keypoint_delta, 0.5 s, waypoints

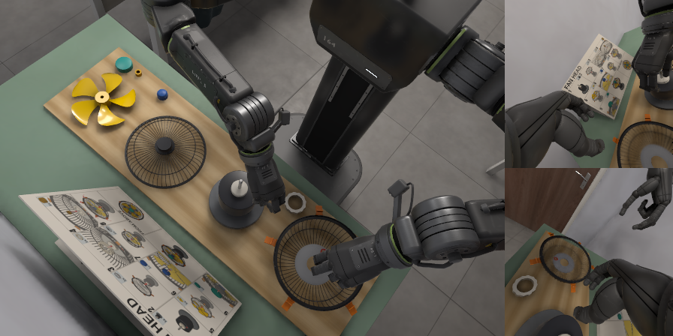R 107 757 257, 0 100 1, 46 1 -89, 36, tips 13 15 105, 20 63 106, 5 64 105, -8 34 56, -18 33 50. L 204 647 102, 0 100 0, 95 0 30, 38, tips 13 -14 105, 20 -63 106, 5 -65 105, -9 -33 56, -18 -32 50. Base. Camera 947, 9 92 38, 100 -10 0

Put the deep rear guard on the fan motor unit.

R560583448488501481513500516t500502500i500498500m500497500r500500501l501500500 L558584484498500478504500526t500497500i500501500m500504500r500500499l501500500 B500500500
